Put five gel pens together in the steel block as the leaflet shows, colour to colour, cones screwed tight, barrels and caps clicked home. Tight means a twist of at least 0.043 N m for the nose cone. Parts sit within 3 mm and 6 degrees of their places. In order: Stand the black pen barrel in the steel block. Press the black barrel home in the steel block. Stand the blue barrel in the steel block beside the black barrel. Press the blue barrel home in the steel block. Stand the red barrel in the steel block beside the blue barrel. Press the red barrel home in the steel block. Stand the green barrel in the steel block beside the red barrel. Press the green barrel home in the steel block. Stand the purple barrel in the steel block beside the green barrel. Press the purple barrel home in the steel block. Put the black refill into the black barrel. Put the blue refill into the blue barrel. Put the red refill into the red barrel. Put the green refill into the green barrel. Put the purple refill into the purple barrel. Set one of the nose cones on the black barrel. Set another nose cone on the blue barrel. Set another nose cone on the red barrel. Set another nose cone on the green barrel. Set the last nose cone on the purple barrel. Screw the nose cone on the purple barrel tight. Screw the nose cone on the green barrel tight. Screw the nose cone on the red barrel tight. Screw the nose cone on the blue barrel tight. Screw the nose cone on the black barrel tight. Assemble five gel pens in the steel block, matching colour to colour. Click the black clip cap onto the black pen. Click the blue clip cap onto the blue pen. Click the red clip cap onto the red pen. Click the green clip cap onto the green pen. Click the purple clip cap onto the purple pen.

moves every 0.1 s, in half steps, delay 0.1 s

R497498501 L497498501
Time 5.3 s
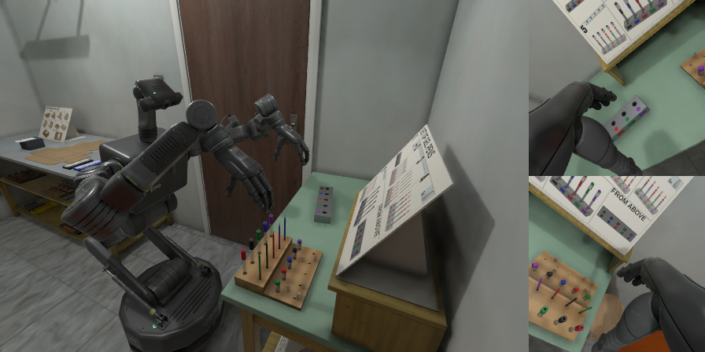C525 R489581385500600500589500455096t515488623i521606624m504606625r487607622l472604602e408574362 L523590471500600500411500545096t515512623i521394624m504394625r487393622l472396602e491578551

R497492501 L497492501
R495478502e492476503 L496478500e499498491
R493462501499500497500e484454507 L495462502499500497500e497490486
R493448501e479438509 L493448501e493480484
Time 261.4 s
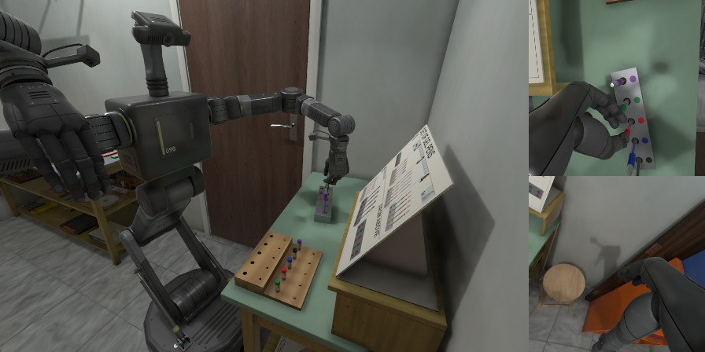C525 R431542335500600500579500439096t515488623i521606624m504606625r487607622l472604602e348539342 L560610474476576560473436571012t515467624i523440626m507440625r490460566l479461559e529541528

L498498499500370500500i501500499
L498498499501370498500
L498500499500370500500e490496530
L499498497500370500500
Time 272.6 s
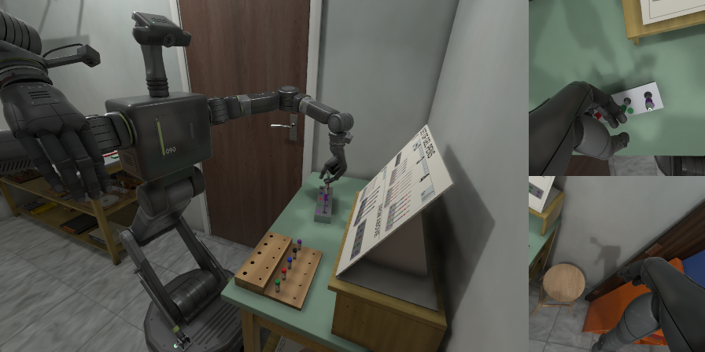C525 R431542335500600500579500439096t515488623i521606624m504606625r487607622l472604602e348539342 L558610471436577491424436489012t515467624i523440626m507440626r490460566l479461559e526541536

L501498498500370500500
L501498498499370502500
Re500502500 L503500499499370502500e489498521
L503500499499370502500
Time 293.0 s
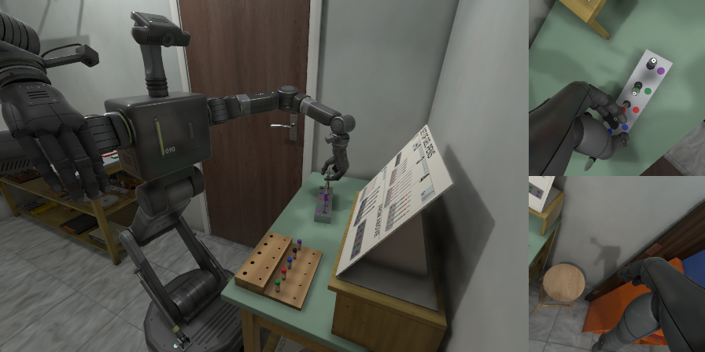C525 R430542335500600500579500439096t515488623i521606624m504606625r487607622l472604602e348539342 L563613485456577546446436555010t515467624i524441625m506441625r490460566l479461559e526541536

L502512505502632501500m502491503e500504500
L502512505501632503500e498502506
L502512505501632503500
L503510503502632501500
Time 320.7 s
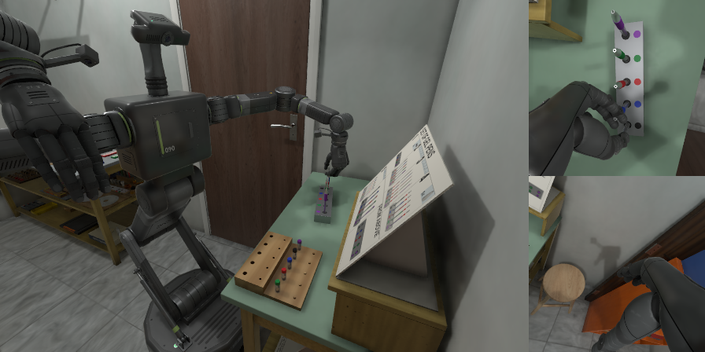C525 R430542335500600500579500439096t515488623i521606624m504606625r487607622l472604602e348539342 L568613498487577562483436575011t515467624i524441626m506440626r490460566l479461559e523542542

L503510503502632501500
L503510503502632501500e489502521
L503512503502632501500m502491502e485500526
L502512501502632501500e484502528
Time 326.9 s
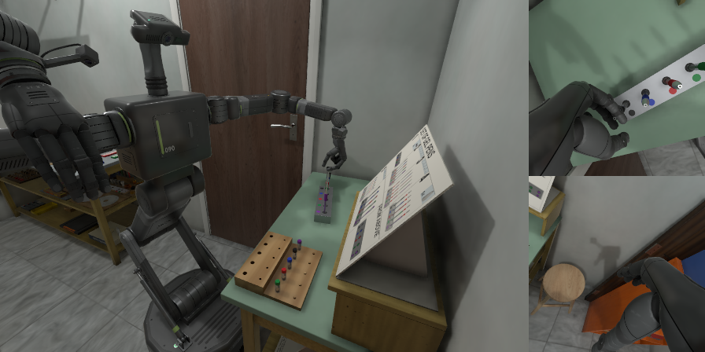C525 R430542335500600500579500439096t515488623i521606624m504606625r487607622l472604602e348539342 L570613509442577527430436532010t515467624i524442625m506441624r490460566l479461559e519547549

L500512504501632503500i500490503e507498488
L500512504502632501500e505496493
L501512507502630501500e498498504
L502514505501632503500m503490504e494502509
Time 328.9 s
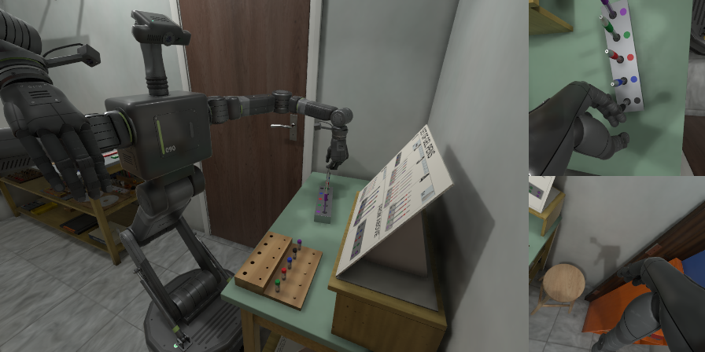C525 R431542335500600500579500439096t515488623i521606624m504606625r487607622l472604602e348539342 L572610511481577561478436573013t515467624i523439626m507439626r490460566l479461559e520546549

L496500498500370500500
L496500498500370500500
L499498497502370501500e488494519
L499498497502370501500i501500500
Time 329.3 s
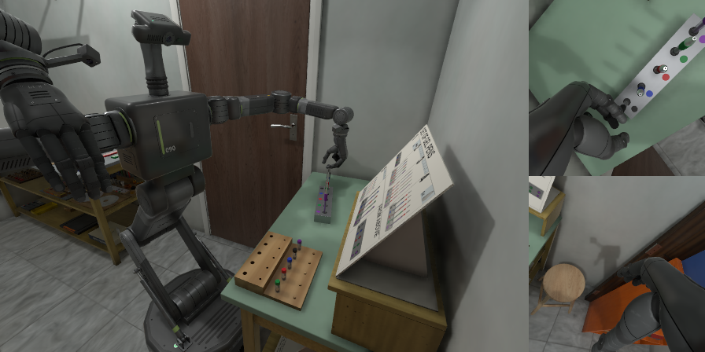C525 R431542335500600500579500439096t515488623i521606624m504606625r487607622l472604602e348539342 L570610509440577523429436528011t515467624i523441625m507440625r490460566l479461559e519546550

L500498496500370500500m500499500
L500500496500370500500
L499498497500370500500
L501498498502370501500
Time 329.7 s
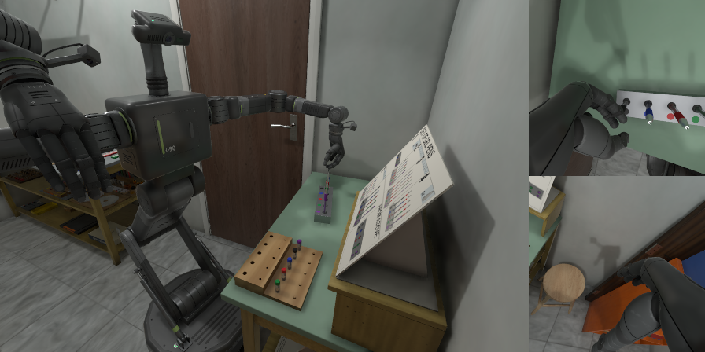C525 R431542335500600500579500439096t515488623i521606624m504606625r487607622l472604602e348539342 L570610507444576468433435463012t515467624i524441626m507440625r490460566l479461559e515546555

L503498499502368501500
L503498497500370500500i500499500
L503500497500370500500
L503500499500370500500
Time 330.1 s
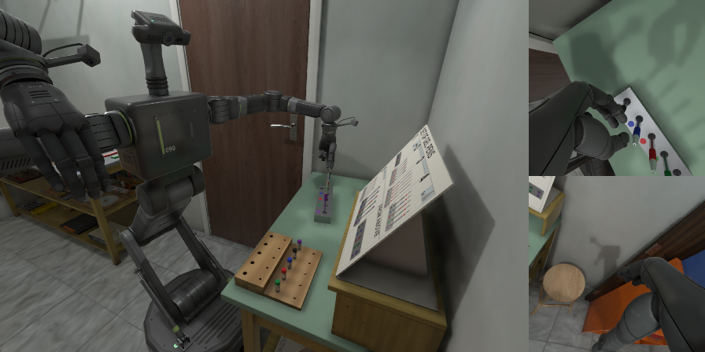C525 R431542336500600500579500439096t515488623i521606624m504606625r487607622l472604602e348539342 L572610505490576436488436424012t515467624i524440625m507440625r490460566l479461559e510547561

L503498499500380500500
L503498499499420502500
L503498499499466502500
hold
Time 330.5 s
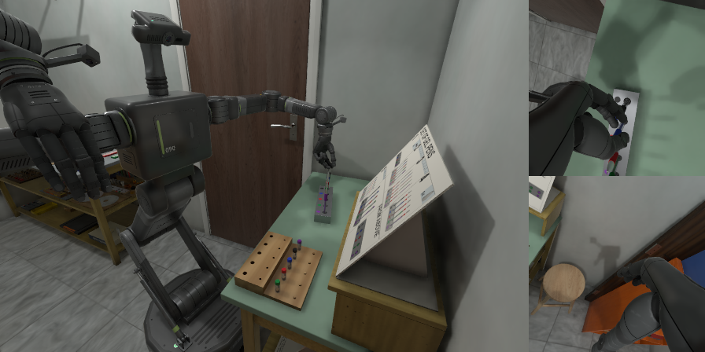C525 R430542335500600500579500439096t515488623i521606624m504606625r487607622l472604602e348539342 L574610505532577444538436434012t515467624i524440625m507439625r490460566l479461559e508547563

L500500500m499501500
L500500500500500500500
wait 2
L499516497
L499530497500508500500
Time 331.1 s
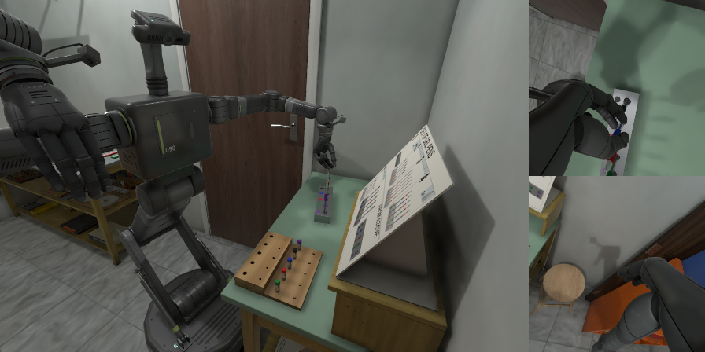C525 R431542336500600500579500439096t515488623i521606624m504606625r487607622l472604602e348539342 L574610506533576444539436434012t515467624i524440625m506440625r490460566l479461559e508547563

L498526499500550500500
L497514501500596500500m501498501
L497510501500624500500i500495502m501495502
L497508501502630501500i500494502m501494502
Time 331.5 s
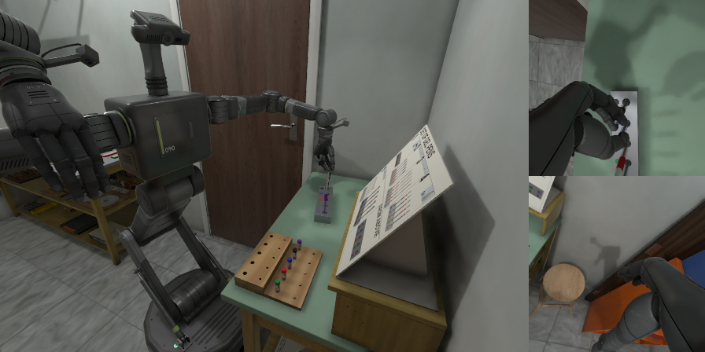C525 R430542335500600500579500439096t515488623i521606624m504606625r487607622l472604602e348539342 L573613505515576437517435426007t515467624i524444624m505444624r490460566l479461559e509547562

L497508501502632501500i500493502m502493503
L498508499500632500500i500492502m502492503
L499508502500630500500i500491502m502492503e525502471
L499508502500632500500i500490502m502491503e526498468
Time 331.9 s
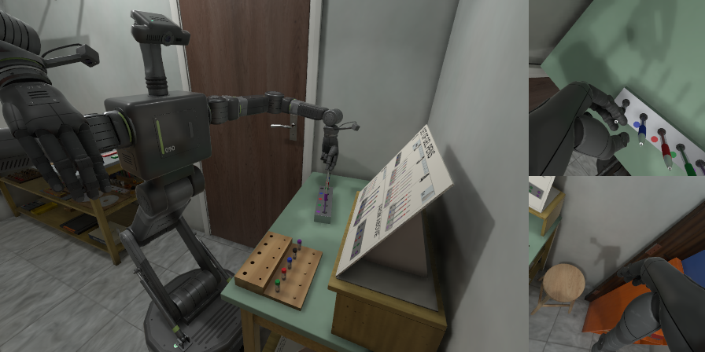C525 R430542335500600500579500439096t515488623i521606624m504606625r487607622l472604602e348539342 L571613506461576449453436440008t515467624i524444624m506444624r490460566l479461559e512548559

L498510504502632501500e524498467
L498510504502632501500i500490503m502491504
L498512504502632501500m502491504
L500512504502632501500i500490503m502491504
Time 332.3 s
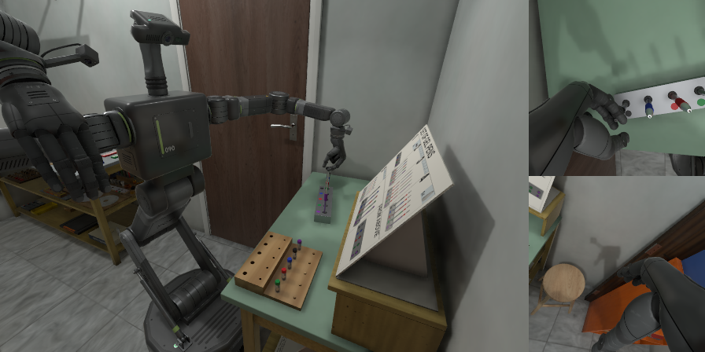C525 R430542335500600500579500439096t515488623i521606624m504606625r487607622l472604602e348539342 L570613508436577499423436499010t515467624i524442624m506442624r490460566l479461559e518548552

L500512506502632501500m502491503
L500512506501632503500i500489502e506498490
L502512505501632503500e505496493
L502512505502632501500i499489502
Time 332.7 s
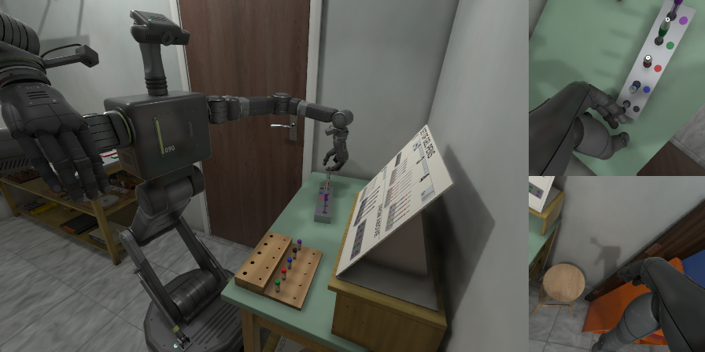C525 R430542335500600500579500439096t515488623i521606624m504606625r487607622l472604602e348539342 L571613510459577549450436559010t515467624i524442625m506441625r490460566l479461559e520548548

L502512505502632501500i499489502
L502512505502634501500
L505512504502632501500i499489502
L505512504502632501500
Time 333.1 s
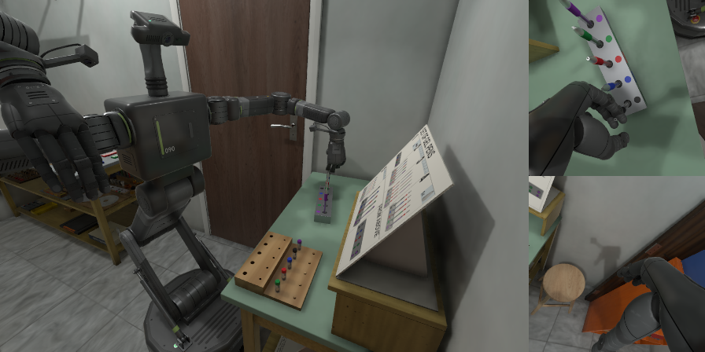C525 R430542335500600500579500439096t515488623i521606624m504606625r487607622l472604602e348539342 L573613511514577562515436575011t515467624i524441625m506440625r490460566l479461559e519548550

L503514503504632502500i499489503e484496524
L503510503504624502500m503493503
L504496502502582501500
L503482503501528503500i500489502
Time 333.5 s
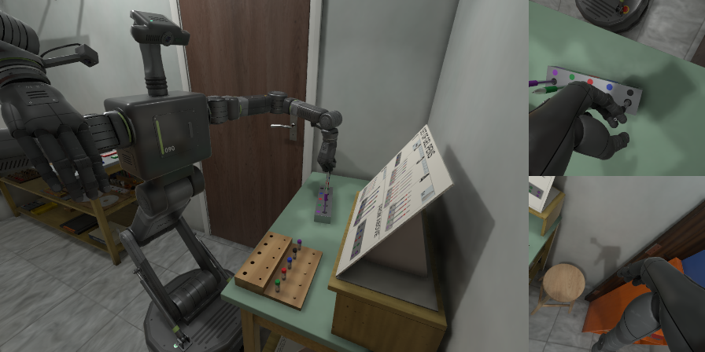C525 R430542335500600500579500439096t515488623i521606624m504606625r487607622l472604602e348539342 L575612509557576530567435536012t515467624i523440626m506438626r490460566l479461559e515547555

L501484503501458503500m502497501
L501490503502406501500i499497500m501500500
L498496499500378500500i499501499m500503499
L496496498500370500500i499504499m500505499
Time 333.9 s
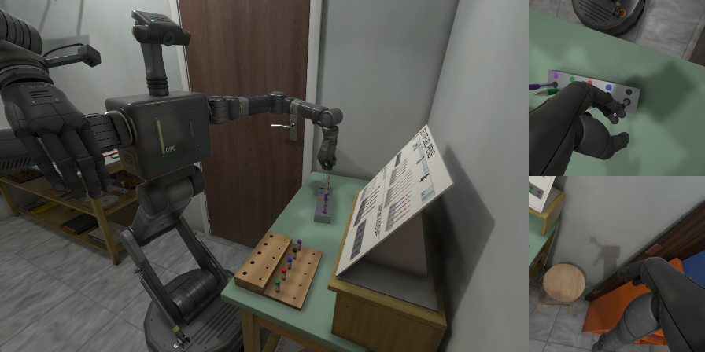C525 R431542336500600500579500439096t515488623i521606624m504606625r487607622l472604602e348539342 L575610511547577544556436552020t515467624i524430627m508432628r490460566l479461559e517548553

L496496498500370500500i499505499m500506498e516496476
L496496498500370500500i499506499m500506498
L498496499501370498500i499505499m500505498
L496500500500370500500i500504499m499504498
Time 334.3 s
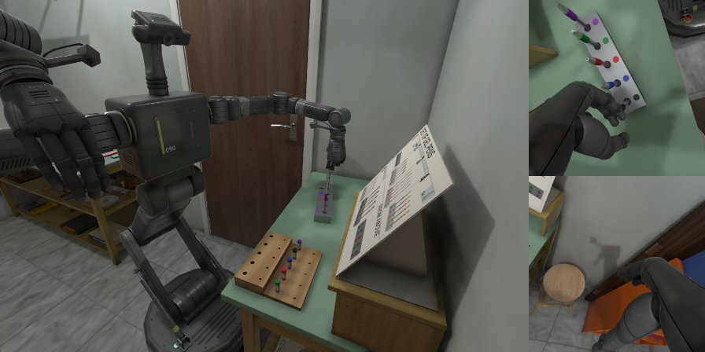C525 R431542335500600500579500439096t515488623i521606624m504606625r487607622l472604602e348539342 L573610511502577564503436577015t515467624i523436626m507438626r490460566l479461559e519547549

L496500498500370500500i500503500
L496500498500370500500m499500500e494496509
L496498498500370500500
L498498499500370500500i501500500
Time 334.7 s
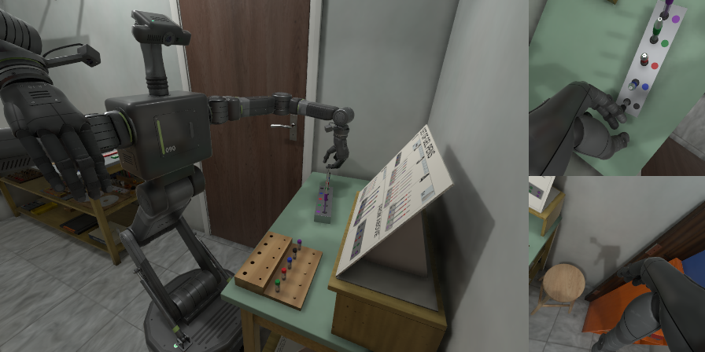C525 R431542335500600500579500439096t515488623i521606624m504606625r487607622l472604602e348539342 L570610510451577542442436550011t515467624i523440626m506441625r490460566l479461559e520548549

L499498497500370500500m500499500
L500498496502370501500
L500498496502370501500
L500500496500370500500
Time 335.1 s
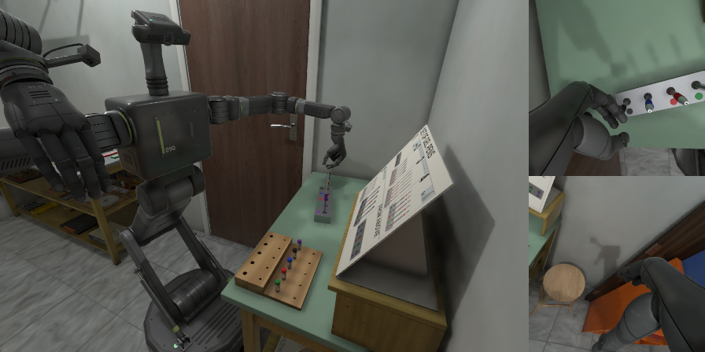C525 R431542335500600500579500439096t515488623i521606624m504606625r487607622l472604602e348539342 L569610508437576488425436486011t515467624i524440626m506440625r490460566l479461559e516548554

L501498498500370500500
L503498499500370500500
L503498499500370500500
L503498497500370500500
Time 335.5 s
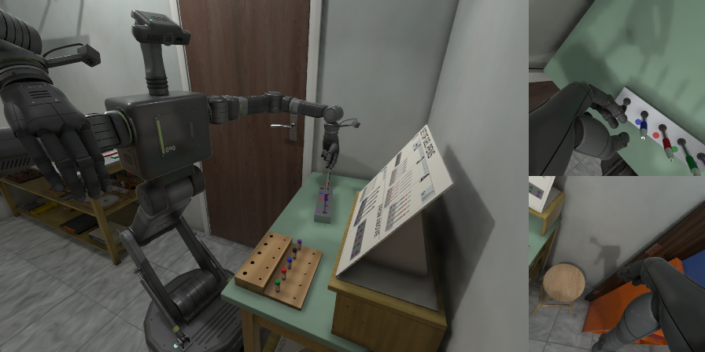C525 R431542336500600500579500439096t515488623i521606624m504606625r487607622l472604602e348539342 L571610506470577443464436433012t515467624i524440626m506440625r490460566l479461559e511548560

L503498497499370502500
L503500499499378502500
L503500499499420502500
L501500498500466500500
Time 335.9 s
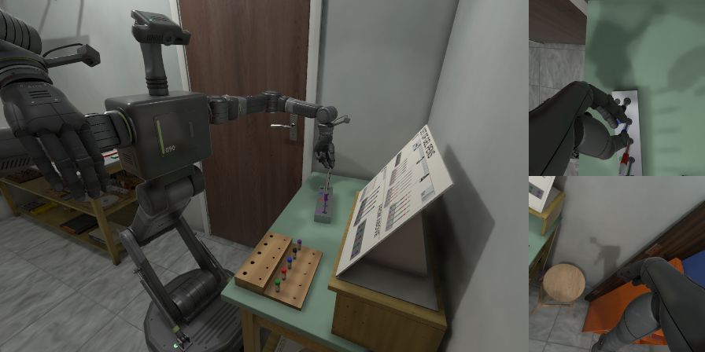C525 R431542335500600500579500439096t515488623i521606624m504606625r487607622l472604602e348539342 L574610505529576442534435431012t515467624i524440626m506440625r490460566l479461559e508547563

hold
hold
hold
L500516500
L500530500500508500500
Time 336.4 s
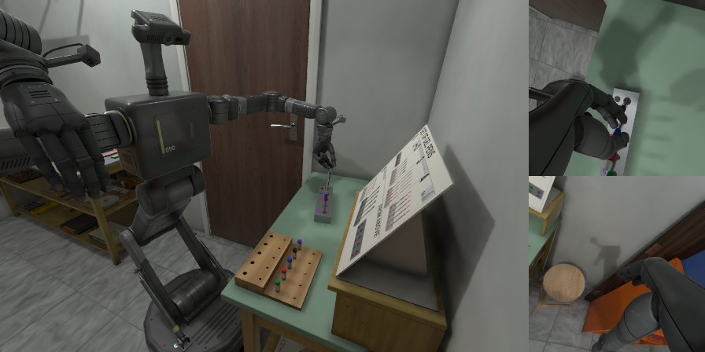C525 R431542335500600500579500439096t515488623i521606624m504606625r487607622l472604602e348539342 L574610505533576444539435434011t515467624i524440626m506440625r490460566l479461559e508547563

L500526500500548500500
L500514500500594500500m500498502
L498508499502624501500i500496501m501495503
L498508499502632501500i500494501m501494503
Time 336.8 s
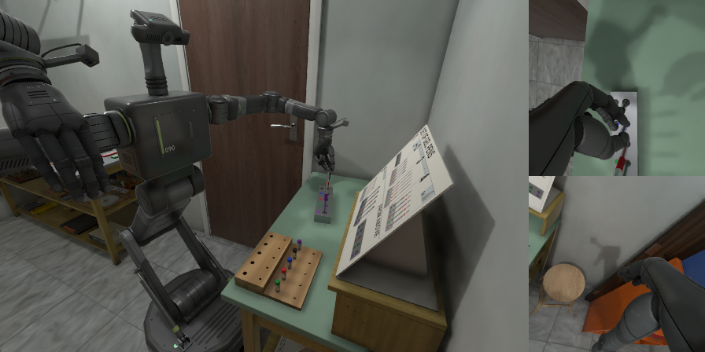C525 R430542335500600500579500439096t515488623i521606624m504606625r487607622l472604602e348539342 L573613505515576437517435426007t515467624i524444625m506444623r490460566l479461559e509548562

L497508501502632501500m501493503
L497508501499630502500i500493501m501492503
L497508501499632502500i500493502m501491503
L497508501500634500500i500492502m501491503e529502466
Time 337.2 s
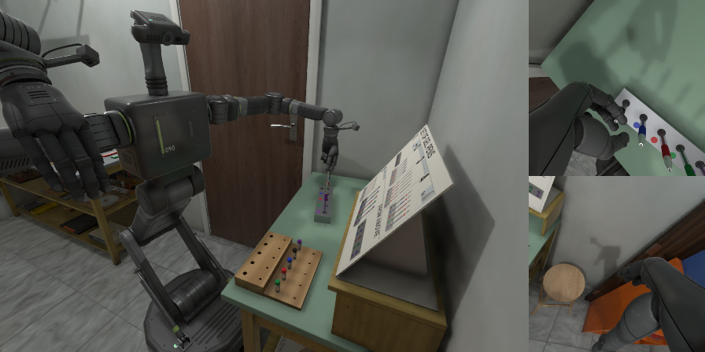C525 R430542335500600500579500439096t515488623i521606624m504606625r487607622l472604602e347539342 L570613506455576453447435446008t515467624i524443624m506443624r490460566l479461559e514550557

L497508503501632498500i500492502m502491503
L498508504502632501500m502490503
L498510504502632501500i500492502m502491503
L500510504502632501500
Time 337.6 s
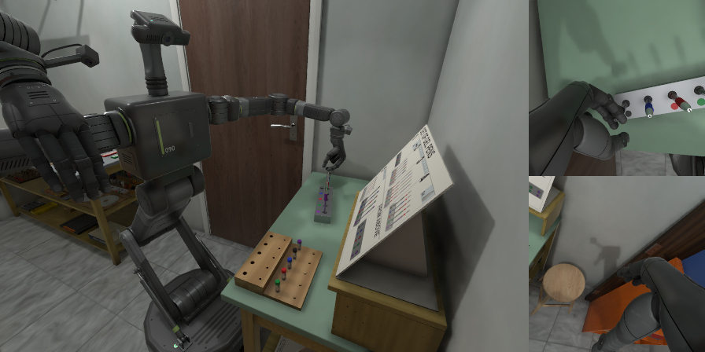C525 R430542335500600500579500439096t515488623i521606624m504606625r487607622l472604602e348539342 L570613508436577506424436508010t515467624i524442624m506441625r490460566l479461559e518550551

L500510504502632501500i500491503m501491504
L500510504501630503500
L500510504501630503500e505498493
L502512505501632503500e500496500
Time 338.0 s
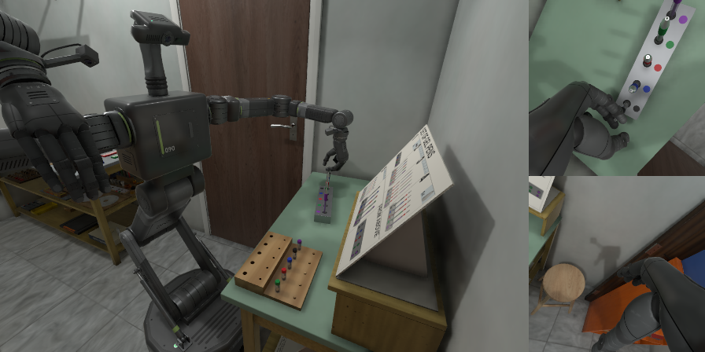C525 R430542335500600500579500439096t515488623i521606624m504606625r487607622l472604602e348539342 L571613510460577549451436559011t515467624i523441625m506440626r490460566l479461559e520551549

L503512503502634501500i500491502e494498509
L503512503502632501500m502492502e489498517
L503512503502632501500
L505512504502632501500
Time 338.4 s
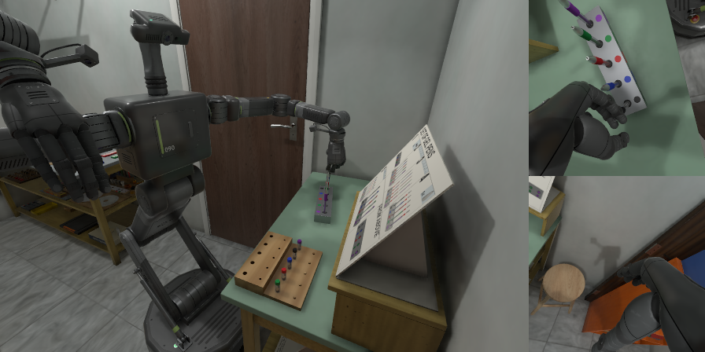C525 R430542335500600500579500439096t515488623i521606624m504606625r487607622l472604602e347539342 L573613511521577561523436573011t515467624i523441625m506440626r490460566l479461559e518550551

L503512503502632501500i501490502
L504508502501622503500
L502494501503582503500
L502480501502528501500
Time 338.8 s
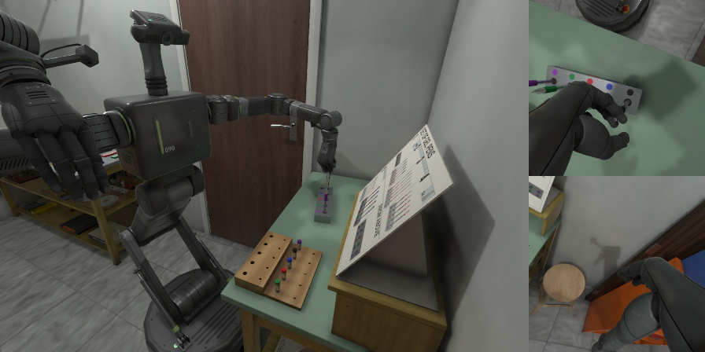C525 R430542335500600500579500439096t515488623i521606624m504606625r487607622l472604602e347539342 L575612509559576525570436531013t515467624i524439626m507437626r490460566l479461559e514549556

L502482501502460501500m501497501
L501488503500406500500i500498500m500501500
L497496501500376500500i500502499m500503499e523498470
L496498500500370500500i499504499m499504499
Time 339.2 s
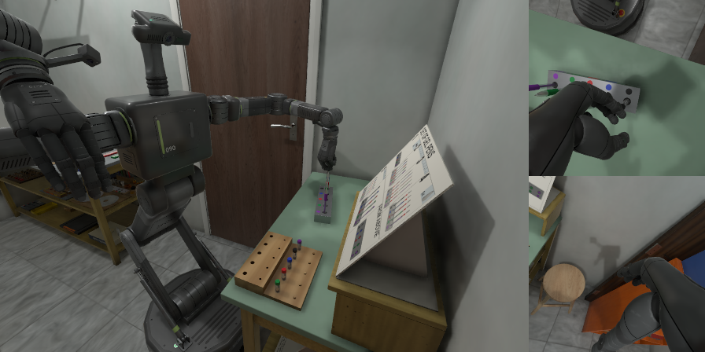C525 R431542336500600500579500439096t515488623i521606624m504606625r487607622l472604602e348539342 L575610511547577544556436552019t515467624i524432627m508433628r490460566l479461559e517549553

L496496498500370500500i499505499m499505498
L497498501500370500500i499505499m499505498
L498498499500370500500i500504499
L496500500500370500500i500503499
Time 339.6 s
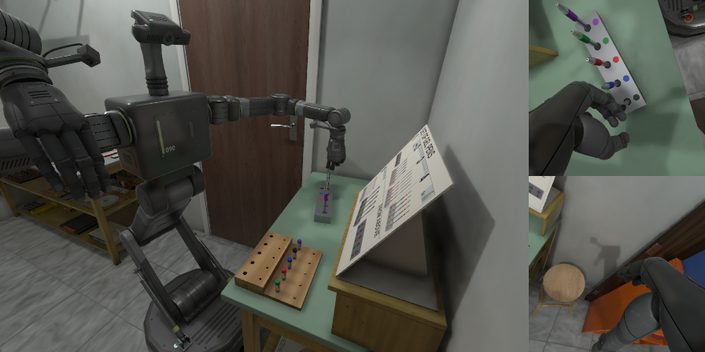C525 R431542335500600500579500439096t515488623i521606624m504606625r487607622l472604602e348539342 L573610511502577564503436577014t515467624i524437626m507439626r490460566l479461559e519550550

L497500497500372500500i500502500e500496500
L496498498500370500500
L499496497500370500500
L496498498500370500500
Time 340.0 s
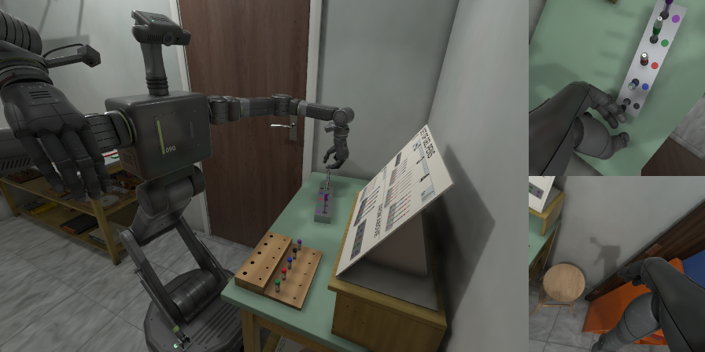C525 R431542335500600500579500439096t515488623i521606624m504606625r487607622l472604602e348539342 L570610510451577542442436550012t515467624i524440626m506440625r490460566l479461559e519549549

L499500497502370501500
L499498497502370501500
L500498496500370500500
L500498496500370500500
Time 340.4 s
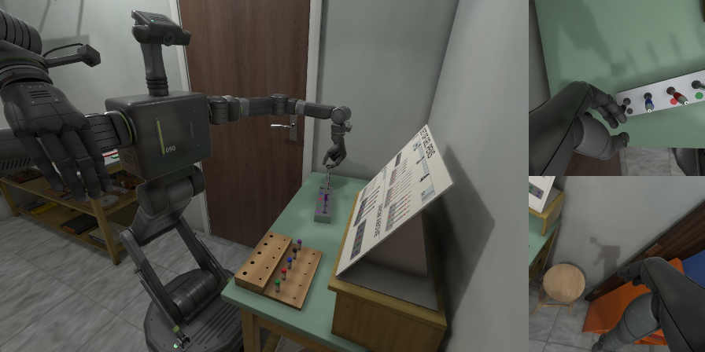C525 R431542335500600500579500439096t515488623i521606624m504606625r487607622l472604602e348539342 L570610508436576488425435487012t515467624i523440626m506440625r490460566l479461559e516550554

L502498496500370500500
L502498496500370500500
L503500499500370500500
L503498499499370502500
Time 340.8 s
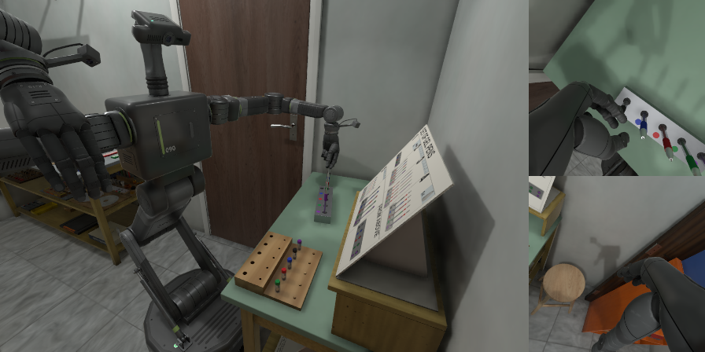C525 R431542336500600500579500439096t515488623i521606624m504606625r487607622l472604602e348539342 L571610506470576443463436433012t515467624i523440626m506440625r490460566l479461559e511549560

L503498499499370502500
L503498499499378502500
L503500499500420500500
L503500499500464500500
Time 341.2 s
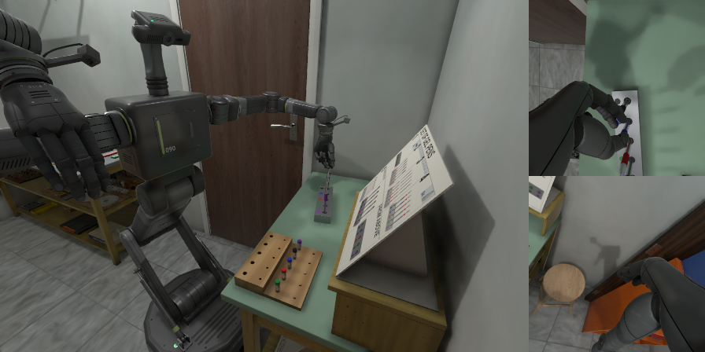C525 R431542336500600500579500439096t515488623i521606624m504606625r487607622l472604602e348539342 L574610505529576442534435432012t515467624i523440626m506440625r490460566l479461559e508548563

hold
hold
hold
L500516500m500499501
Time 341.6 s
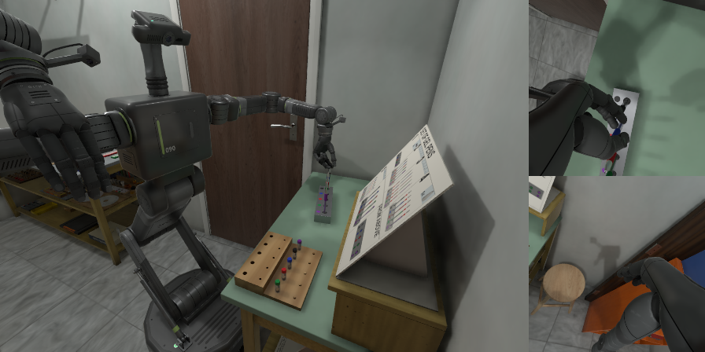C525 R431542335500600500579500439096t515488623i521606624m504606625r487607622l472604602e348539342 L574610506533576444539435434011t515467624i523440626m506440625r490460566l479461559e508548563

L498532499500508500500
L498528499502550501500
L498514499502596501500
L498508499500622500500i500496501
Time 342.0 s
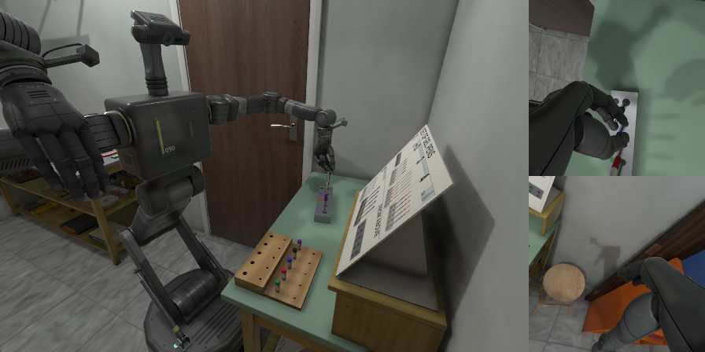C525 R430542335500600500579500439096t515488623i521606624m504606625r487607622l472604602e348539342 L573613505521576439524435427008t515467624i523443625m506444624r490460566l479461559e508549563

L498508499499630502500i500495501m501494502
L497506501502632501500
L497506501502632501500i500494501m501493503
L497508501500632500500i500493502m501492503
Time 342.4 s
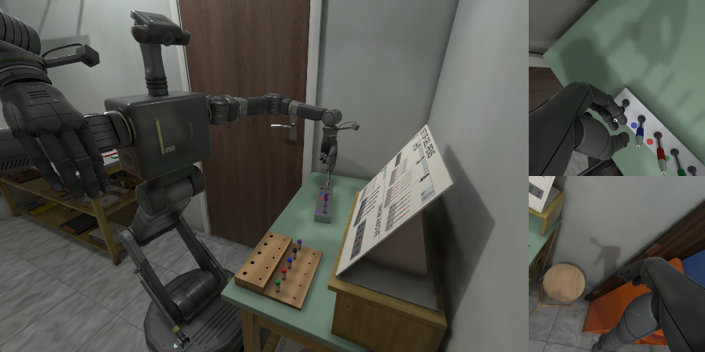C525 R430542335500600500579500439096t515488623i521606624m504606625r487607622l472604602e348539342 L571613506466577445460436435009t515467624i523443624m506443624r490460566l479461559e511550560

L497508501500632500500e529506466
L499508502500630500500m502492503
L498508504502632501500i501493502m502491503
L498508504502632501500i501493502
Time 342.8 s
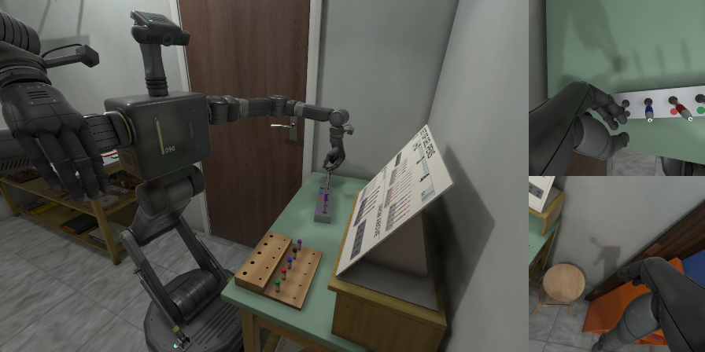C525 R430542335500600500579500439096t515488623i521606624m504606625r487607622l472604602e348539342 L570613508436577499423436499010t515467624i524442625m506442625r490460566l479461559e517552552

L500508504502632501500i500492502m502491503
L500510504501632503500
L500510504501632503500m502491503
L501510503501632503500e502498496
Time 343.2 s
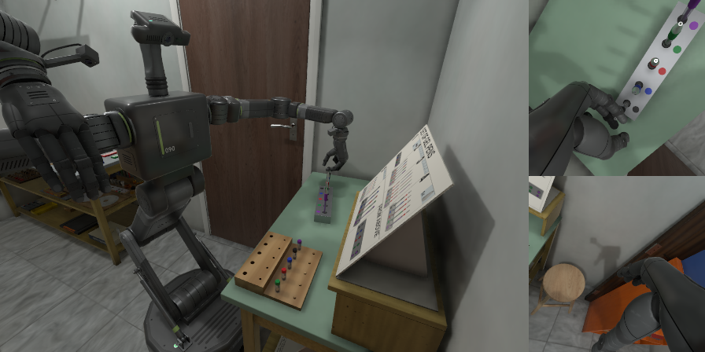C525 R430542335500600500579500439096t515488623i521606624m504606625r487607622l472604602e348539342 L570613510454577545444436553010t515467624i524441625m506441625r490460566l479461559e519553549

L503510503502632501500i500492501e499494502
L503510503502632501500
L503510503501632503500m502491503
L503510503501632503500i499492502
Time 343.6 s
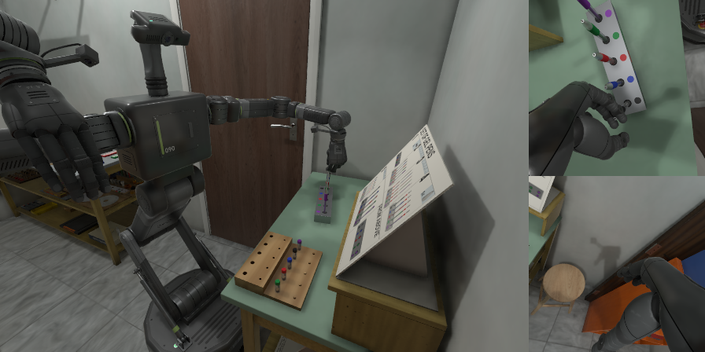C525 R430542335500600500579500439096t515488623i521606624m504606625r487607622l472604602e348539342 L573613511507577564506436576011t515467624i524440625m506440625r490460566l479461559e519552549

L503510503502632501500
L501510503502632501500
L502508501502624501500i499493502
L504492502502584501500i499494502
